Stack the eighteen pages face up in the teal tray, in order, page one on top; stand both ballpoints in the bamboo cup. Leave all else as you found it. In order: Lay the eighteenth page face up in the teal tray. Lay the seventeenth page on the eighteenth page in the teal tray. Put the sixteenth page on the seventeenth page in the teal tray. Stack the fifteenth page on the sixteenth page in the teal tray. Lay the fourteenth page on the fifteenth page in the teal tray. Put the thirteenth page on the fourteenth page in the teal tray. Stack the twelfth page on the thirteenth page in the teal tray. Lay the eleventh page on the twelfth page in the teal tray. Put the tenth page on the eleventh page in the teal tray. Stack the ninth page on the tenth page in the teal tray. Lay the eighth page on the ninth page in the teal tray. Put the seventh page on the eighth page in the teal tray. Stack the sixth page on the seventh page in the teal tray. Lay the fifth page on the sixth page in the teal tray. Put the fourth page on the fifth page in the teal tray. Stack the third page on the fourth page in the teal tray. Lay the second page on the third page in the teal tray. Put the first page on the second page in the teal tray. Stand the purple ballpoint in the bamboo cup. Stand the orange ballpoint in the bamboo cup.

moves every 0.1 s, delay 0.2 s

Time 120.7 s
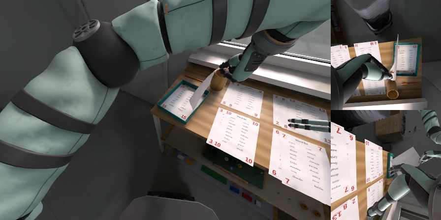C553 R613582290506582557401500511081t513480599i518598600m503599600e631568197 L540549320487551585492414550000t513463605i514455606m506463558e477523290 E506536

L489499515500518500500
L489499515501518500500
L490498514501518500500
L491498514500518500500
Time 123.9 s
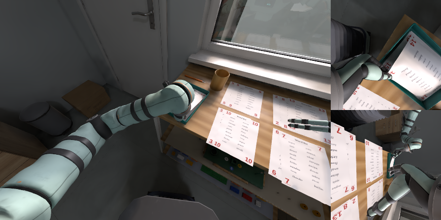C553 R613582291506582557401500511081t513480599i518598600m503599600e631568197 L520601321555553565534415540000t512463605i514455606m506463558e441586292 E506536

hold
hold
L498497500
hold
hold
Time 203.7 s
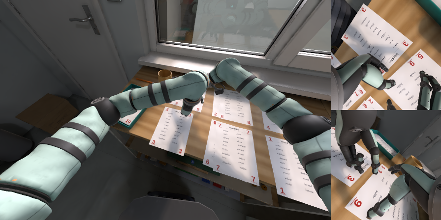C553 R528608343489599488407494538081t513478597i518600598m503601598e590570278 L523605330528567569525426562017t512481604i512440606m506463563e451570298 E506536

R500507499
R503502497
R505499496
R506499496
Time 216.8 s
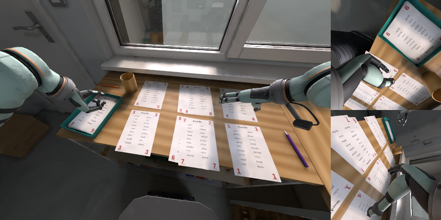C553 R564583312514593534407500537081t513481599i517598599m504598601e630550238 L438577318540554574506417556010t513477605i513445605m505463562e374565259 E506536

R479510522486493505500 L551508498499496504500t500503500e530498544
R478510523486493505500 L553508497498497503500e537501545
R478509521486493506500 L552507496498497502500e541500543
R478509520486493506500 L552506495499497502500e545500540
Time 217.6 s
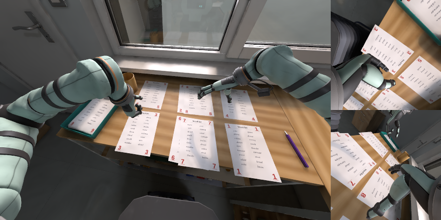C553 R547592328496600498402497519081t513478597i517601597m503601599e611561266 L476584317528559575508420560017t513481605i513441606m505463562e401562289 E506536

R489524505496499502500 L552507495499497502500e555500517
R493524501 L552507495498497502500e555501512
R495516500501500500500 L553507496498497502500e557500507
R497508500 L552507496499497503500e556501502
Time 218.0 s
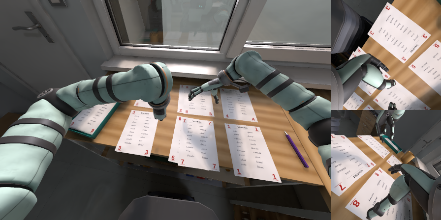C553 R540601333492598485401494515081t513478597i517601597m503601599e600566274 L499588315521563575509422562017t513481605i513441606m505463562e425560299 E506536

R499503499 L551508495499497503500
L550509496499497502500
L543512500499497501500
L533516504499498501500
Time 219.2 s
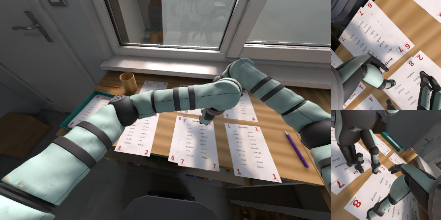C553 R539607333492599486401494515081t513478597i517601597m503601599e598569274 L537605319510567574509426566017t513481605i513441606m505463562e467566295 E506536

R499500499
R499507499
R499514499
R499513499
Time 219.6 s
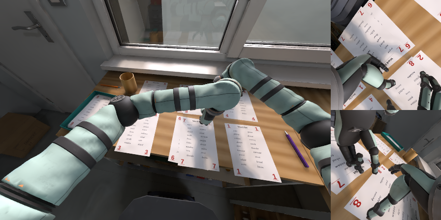C553 R539607333492599486401494515081t513478597i517601597m503601599e598569274 L537605319510567574509426566017t513481605i513441606m505463562e467566295 E506536

R500508499500500499500
R502502498
R504499498
R506498498
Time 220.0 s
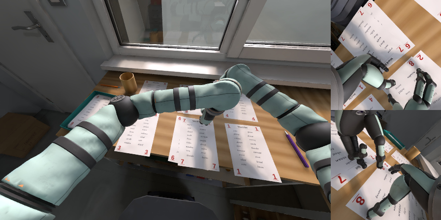C553 R539613333492599485401494515081t513478597i517601597m503601599e597572273 L537605319510567574509426566017t513481605i513441606m505463562e467566294 E506536

R506498498
R503499499500499499500
R500500499499499497500
R498501499499499496500
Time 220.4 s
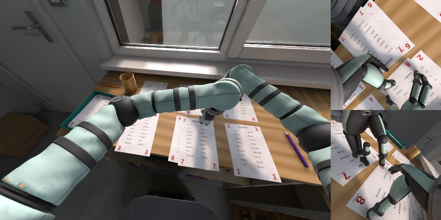C553 R542613333492599485401494515081t513478597i517601597m503601599e599572272 L537605319510567574509426566017t513481605i513441606m505463562e467566295 E506536

R498501499500500497500t500502501i500498501m500498501
R499500498500500498500t500503502i500497502m500498501
R498500498t500507503i500495502m500497501
R497500499t500508504i500494503m500495502
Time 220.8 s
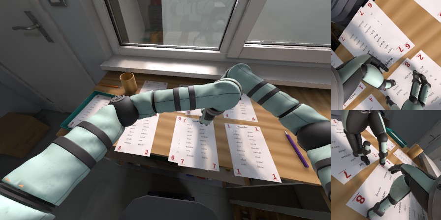C553 R542613333496599485401498513081t513478597i517600598m504602598e598571274 L537605319510567574509426566017t513481605i513441606m505463562e467566295 E506536

R497500499t500508503i500495502
R497500499
Rt500506502i500498501m500497502
Ri500498501m500497502
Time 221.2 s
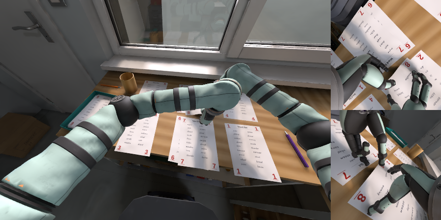C553 R541613333497599485401499513081t513484600i517594601m504599599e597571274 L537605319510567574509426566017t513481605i513441606m505463562e467566295 E506536

R498501498t499505502i500498501m500497502
Rt499505502i500497501m500496502
Rt499506502m500496502
Rt499505502m500496502 L499499501
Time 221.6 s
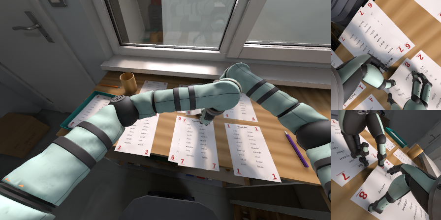C553 R541613333497599485401499513081t514487601i517592602m503598600e597571274 L537605319510567574509426566017t513481605i513441606m505463562e467566295 E506536

Rt499503501 L500502508
R500502499i500500501 L501504515
Rt500501500 L501503517
L501501515t500496500i499503500
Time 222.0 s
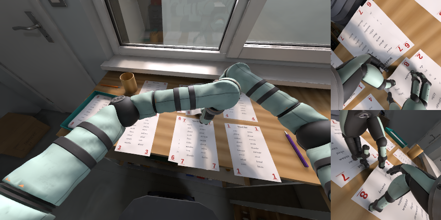C553 R541613333497599485401499514081t513488602i517590602m503597601e597571274 L538606321510567574509426566017t513481605i513441606m505463562e468566295 E506536

Rt499500500m500496502 L501499511t500494500i499505500
Rt499499500i500501500 L500499508i500506500
Rt499498499i500502499m500497502 Lt500495500i500506500
R499501498 L499499499t500496500i501506500
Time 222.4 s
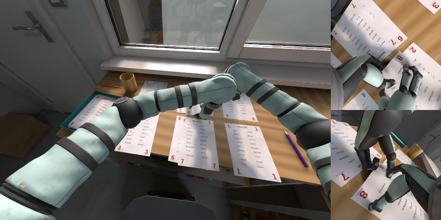C553 R541613333497599485401499513081t514488602i517590603m503597601e597571274 L539607327510567574509426566013t513478605i513443606m505463562e470566294 E506536

R500493498t499498499i500502499m500498501 L498499498t500496500i501506500
R502482498t499496499i500504498m500500499 L498499498t500495500i501507500
R507468498t500495498i500505497m500503498 L499499497502500499500t500495500i501506500
R513459496501500499500i500505497 L499498496504500499500t500495500i501507499
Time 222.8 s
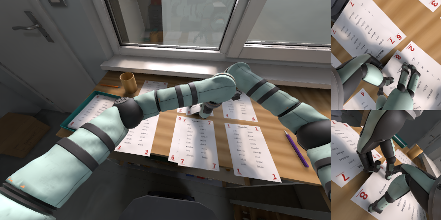C553 R541612333497599485401499513081t513486601i517592602m503596602e598570274 L539607328510567574509426566004t513473605i513449606m505463562e470566293 E506536

R519461492503500499500 L498497497505500499500t500495500i501507499
R523468488506500499500 L498498497505500499500t500495500
R527476484509500499500 L499498497504499498500t500494500i501505499
R531483480512500498500 L499497497504498496500t500493499i500502499
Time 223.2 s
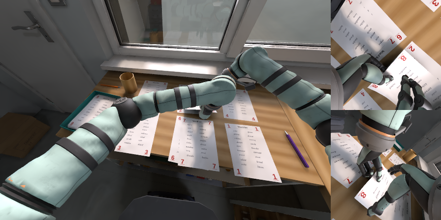C553 R547597332498599487401500513081t513481599i517597599m503598600e603562272 L538607327511563577508422563000t513468605i514456606m505463562e468567294 E506536

R533486477515500498500 L499496497505498496500t500492498i500507498m500500499e495508499
R534488476515500498500 L498496498505497495500t500493497i501508497m500500498
R534489476515499498500 L498494498504496494500m500500497
R534489477515499497500 L498491499503496493500
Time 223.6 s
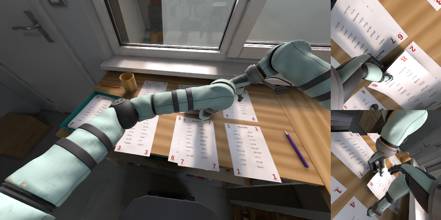C553 R560588324500600506401500514081t513481599i517598599m503598600e618559258 L538606327512557581503418557000t512466606i514455606m505463562e466569294 E506536

R532490478514500498500 L498490499503495492500m500500497
R527491481512500498500 L498490499502495492500
R518494487508500498500 L499493499
R509496492504500499500
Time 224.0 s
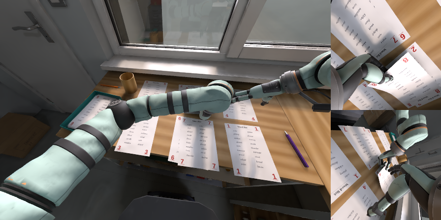C553 R575584315504596529401500513081t513481599i517598599m503598600e629554238 L538603327512551585491415552000t513468605i514456606m505463559e462571295 E506536

Re501496496 L499499500501500500500
R500498499
hold
hold
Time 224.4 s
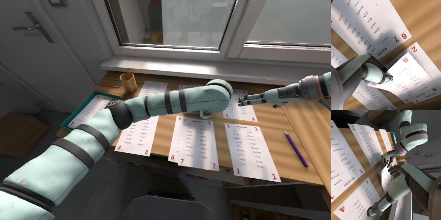C553 R581583312505593537401500513081t513481599i517598599m503598600e631550229 L538602327512550586486415551000t513468605i514456606m505463558e462571295 E506536

L499481500
L499464501500500499500
L499458501
L500457501
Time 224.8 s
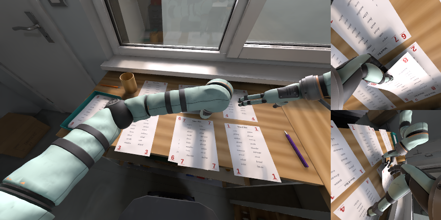C553 R581583312505593536401500513081t513481599i517598599m503598600e631550229 L538599327512550586486415551000t513468605i514456606m505463558e462569296 E506536

L500455501
L499453501
L499452502
L499452501
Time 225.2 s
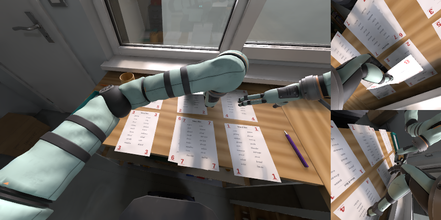C553 R581583312505593536401500513081t513481599i517598599m503598600e631550229 L538581328512550586486415551000t513468605i514456606m505463558e463557298 E506536

L499455501
L499461501500500500500
L498473500
L498484500
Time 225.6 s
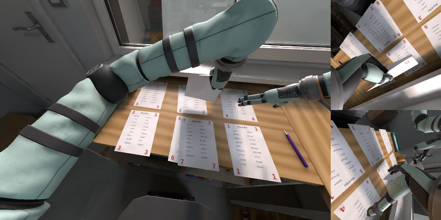C553 R581583312505593537401500513081t513481599i517598599m503598600e631550229 L538561329512550586486415551000t513468605i514456606m505463558e465542298 E506536

L499492500
hold
hold
hold
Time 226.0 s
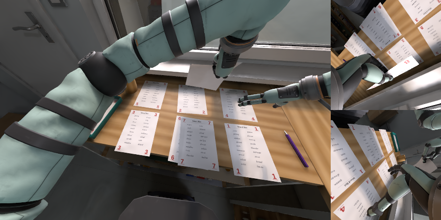C553 R581583312505593536401500513081t513481599i517598599m503598600e631550229 L538553329512550586486415551000t513468605i514456606m505463558e466537297 E506536

hold
hold
L498499499
hold
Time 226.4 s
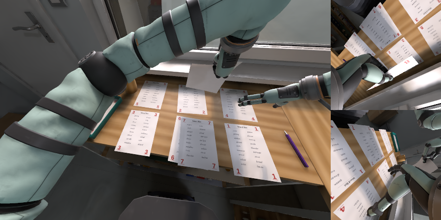C553 R581583312505593536401500513081t513481599i517598599m503598600e631550229 L538553329512550586486415551000t513468605i514456606m505463558e466537297 E506536

L498499498
hold
hold
hold
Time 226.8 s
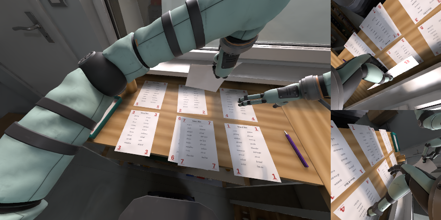C553 R581583312505593536401500513081t513481599i517598599m503598600e631550229 L538553329512550586486415551000t513468605i514456606m505463558e466537297 E506536

hold
hold
hold
hold
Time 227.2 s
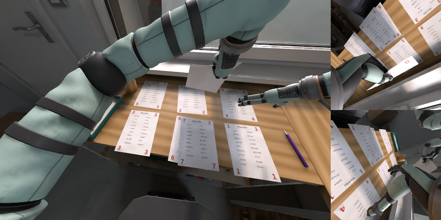C553 R581583312505593536401500513081t513481599i517598599m503598600e631550229 L538553329512550586486415551000t513468605i514456606m505463558e466537297 E506536

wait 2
B499507506
B496520516
B493534526
B490545534
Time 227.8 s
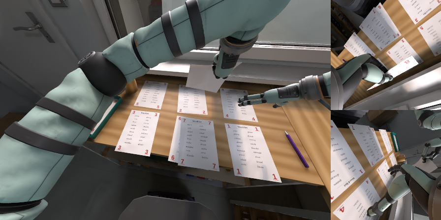C553 R581583312505593537401500513081t513481599i517598599m503598600e630550229 L538553329512550586486415551000t513468605i514456606m505463558e464537297 E506536

R494496499501500499500 B488553541
B487557544
B487557545
R502499498 B487553542
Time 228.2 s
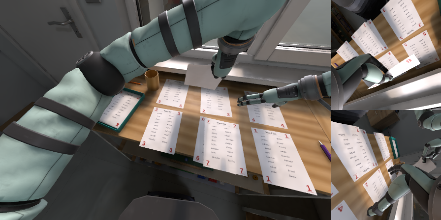C553 R580582312505593537401501513081t513481599i517598599m503598600e631549229 L537553329512550586486415551000t513468605i514456606m505463558e465537297 E506536

B489547537
B492537529
B495524519
B498511509
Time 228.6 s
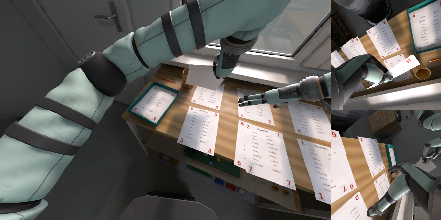C553 R582582312506593537401501513081t513481599i517598599m503598600e633550229 L539553329512550586486415551000t513468605i514456606m505463558e467537297 E506536

hold
hold
hold
hold
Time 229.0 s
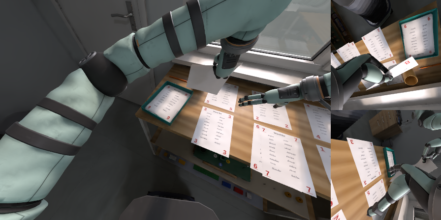C553 R582583312506593537401501513081t513481599i517598599m503598600e632550229 L539553329512550586486415551000t513468605i514456606m505463558e467537297 E506536

hold
hold
hold
hold
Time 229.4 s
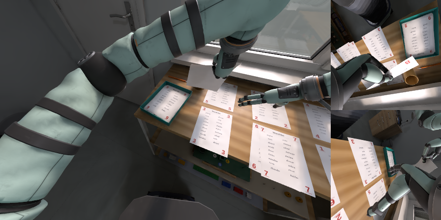C553 R581582312505593537401500513081t513481599i517598599m503598600e632550229 L538553329512550586486415551000t513468605i514456606m505463558e466537297 E506536

hold
L487497505501507502500
L475496511502514505500
L471496513502516506500
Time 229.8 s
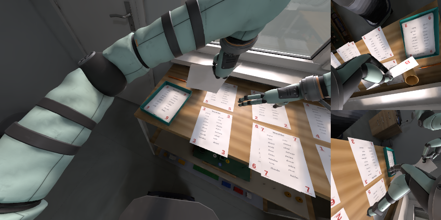C553 R581583312505593537401500513081t513481599i517598599m503598600e631550229 L538553329512550586486415551000t513468605i514456606m505463558e466537297 E506536

L472495513502517505500
L473495513502517506500
L474496513503516506500
L473496514503516505500
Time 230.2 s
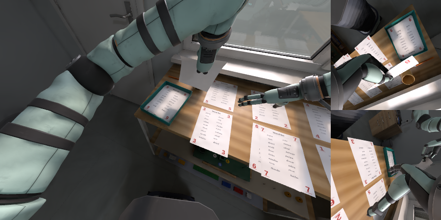C553 R581583312505593537401500513081t513481599i517598599m503598600e632550229 L528552335528549582504413550000t513468605i514456606m505463558e455540300 E506536

L473496514502515506500
L474495513502513505500
L475495512501510503500e486509501
L476496512501506502500e488509500
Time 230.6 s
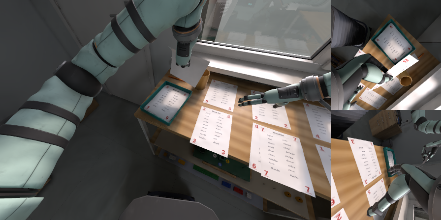C553 R581583312505593537401500513081t513481599i517598599m503598600e632550229 L517551341544549575524413543000t513468605i514456606m505463558e445543302 E506536

L477498511
L480503507499499499500
L484510503498498497500
L488519499497497496500
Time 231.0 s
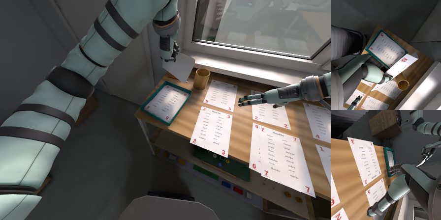C553 R581583312505593537401500513081t513481599i517598599m503598600e632550229 L507550347550550571531413539000t513468605i514456606m505463558e438546302 E506536

L491526495496495495500
L491529489495495493500
L488531485495495493500e484534493
L485533481495496494500
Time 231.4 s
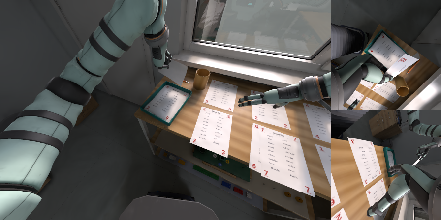C553 R581583312505593537401500513081t513481599i517598599m503598600e632550229 L502558347549550571524414544000t513468605i514456606m505463558e432554301 E506536

L483534478496497495500
L484536478497498497500
L485537480
L487538482498500501500e487532483
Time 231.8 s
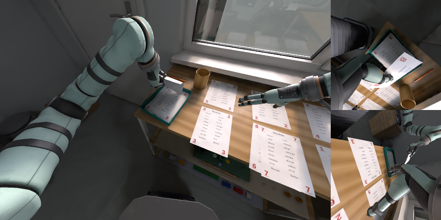C553 R581583312505593537401500513081t513481599i517598599m503598600e632550229 L496573339550550571513415551000t513468605i514456606m505463558e423568297 E506536

L489537485e491531483
L491534488498500501500e494528483
L493528491
L495518494
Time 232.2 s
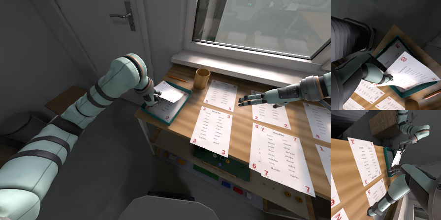C553 R581583312505593537401500513081t513481599i517598599m503598600e632550229 L490591332549552570512416553000t513468605i514456606m505463558e416582289 E506536

L497510496
hold
hold
L499498499
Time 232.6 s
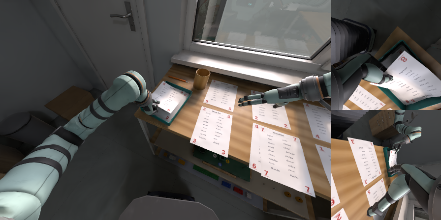C553 R581583312505593537401500513081t513481599i517598599m503598600e632550229 L488600329549553569512417554000t513468605i514456606m505463558e414589284 E506536

hold
L500496500
L503482504
L506467508501500500500
L508461510
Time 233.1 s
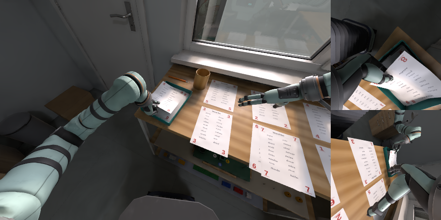C553 R581583312505593537401500513081t513481599i517598599m503598600e632550229 L488600329549553569513417554000t513468605i514456606m505463558e414589284 E506536

L509460511501500499500e513474518
L510461514e516476516
L511463516502500499500
L513465517503501501500
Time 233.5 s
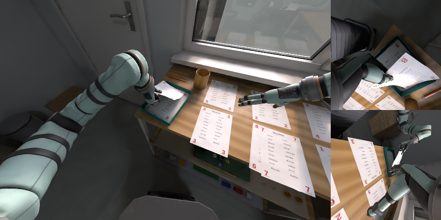C553 R581583312505593537401500513081t513481599i517598599m503598600e632550229 L492585334549552570512416554000t513468605i514456606m505463558e417577292 E506536

L514466517503502502500
L513467517504505504500
L511468515505508506500
L507469512506510506500
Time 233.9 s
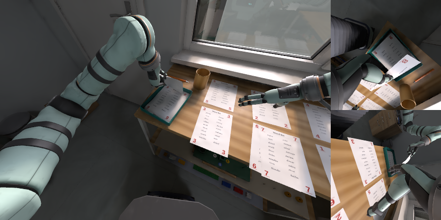C553 R581582312505593537401500513081t513481599i517598599m503598600e632550229 L498569342549551571514415551000t513468605i514456606m505463558e426564298 E506536

L505470508506512505500
L503472506505512504500e514487502
L501476504504511504500
L500483502503507503500
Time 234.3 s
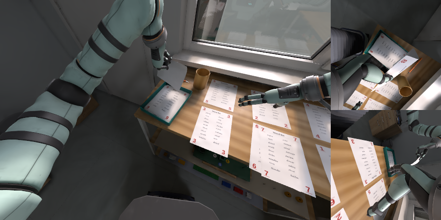C553 R581583312505593537401500513081t513481599i517598599m503598600e632549229 L502556348555550566529414541000t513468605i514456606m505463558e433553301 E506536

L500490500502504501500
hold
hold
L498498499
